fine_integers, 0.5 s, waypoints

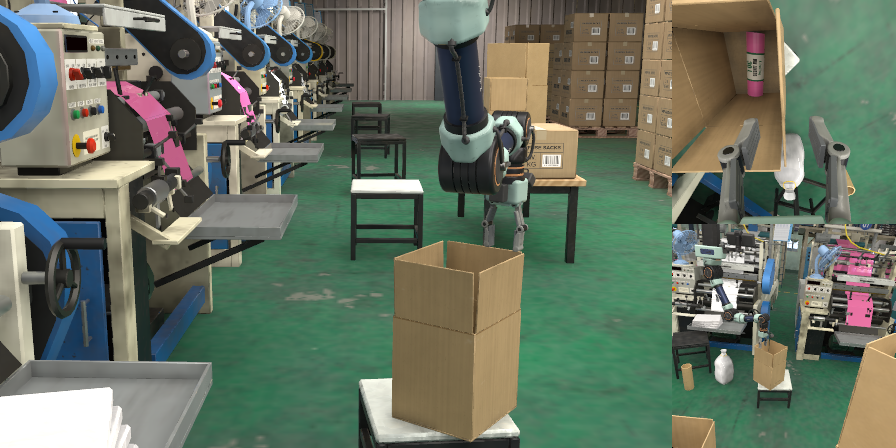R 443 -166 640, 1 2 -100, -57 -82 -2, 52. Base. Camera -1204 108 1017, 98 4 -20, 4 -100 0
44287,-16582,63990,-29794,9361,-82,5159,0,0,0

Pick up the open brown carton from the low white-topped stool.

44714,-16273,55357,-29631,9311,-144,5157,1,0,0
